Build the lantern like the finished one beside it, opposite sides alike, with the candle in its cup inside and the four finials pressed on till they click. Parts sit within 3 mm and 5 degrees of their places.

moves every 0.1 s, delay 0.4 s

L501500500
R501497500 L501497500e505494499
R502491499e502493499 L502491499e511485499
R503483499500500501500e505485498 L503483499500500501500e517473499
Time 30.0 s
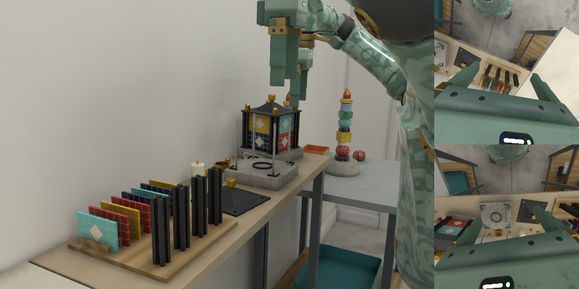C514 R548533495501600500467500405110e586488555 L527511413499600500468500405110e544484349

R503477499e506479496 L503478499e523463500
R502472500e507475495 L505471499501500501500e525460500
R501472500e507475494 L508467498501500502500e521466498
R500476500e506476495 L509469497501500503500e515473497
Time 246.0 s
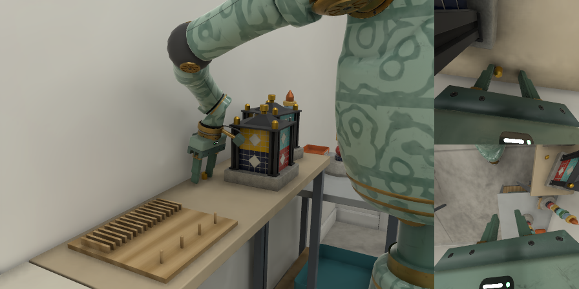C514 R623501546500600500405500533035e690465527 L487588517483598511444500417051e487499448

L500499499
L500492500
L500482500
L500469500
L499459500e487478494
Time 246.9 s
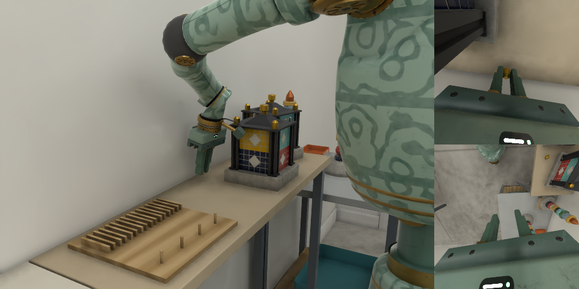C514 R623501546500600500405500533035e690465527 L487581517482598512444500417016e484494447

L504454501
L510455502500499500500
L519458504
L529462505499498500500
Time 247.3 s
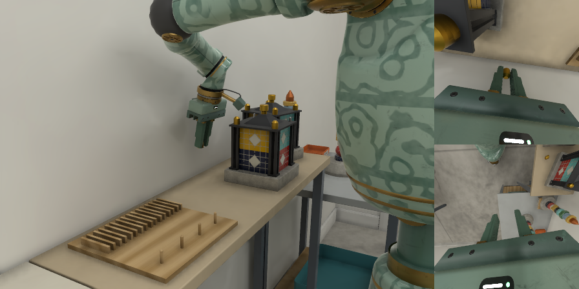C514 R623501546500600500405500533035e690465527 L487562517482598512444500417016e479483444

L540471507499498500500
L549479509500498500500
L555487510500498500500
L557492510500498500500
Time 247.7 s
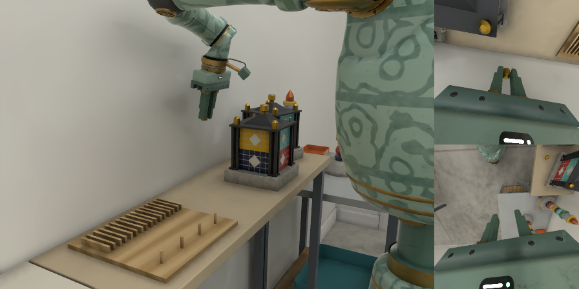C514 R623501546500600500405500533035e690465527 L491543517482598512445500417016e478472444

L557495510500498499500
L556496510500498499500e532503526
L556496510500498500500e535503525
L555498510501498500500e537504524
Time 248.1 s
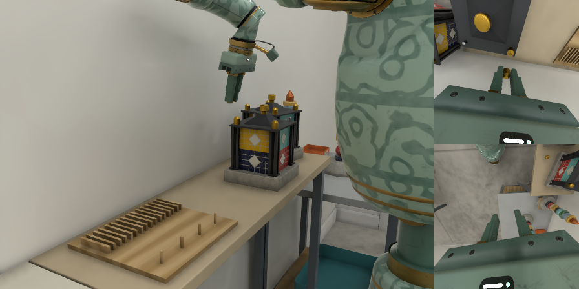C514 R623501546500600500405500533035e690465527 L510533521482598511447500415016e486466453

L546509508501498500500
L534520505
L518521502
L506515500
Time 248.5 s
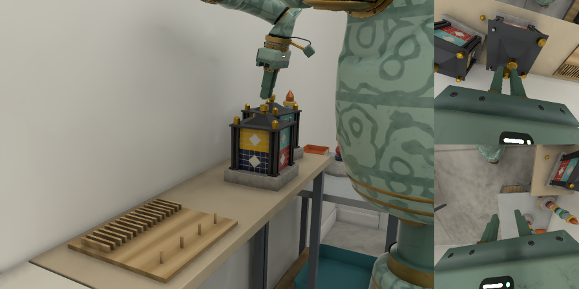C514 R623501546500600500405500533035e690465527 L534532526482598510450499413016e499466464

L501508499
hold
hold
hold
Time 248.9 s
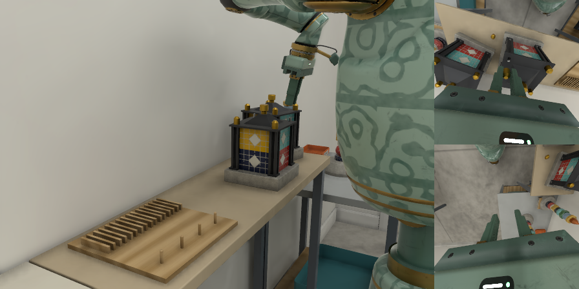C514 R623501546500600500405500533035e690465527 L549538528481598510452500413016e510470471

L499499500
hold
hold
hold
L500501499
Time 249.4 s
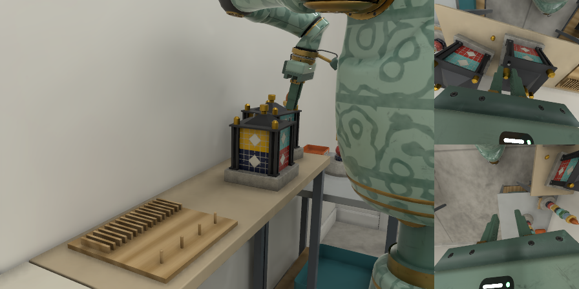C514 R623501546500600500405500533035e690465527 L549540528482598510451500413016e511472471

L500503498
L501505498
L501505498
L501505497
L500505497
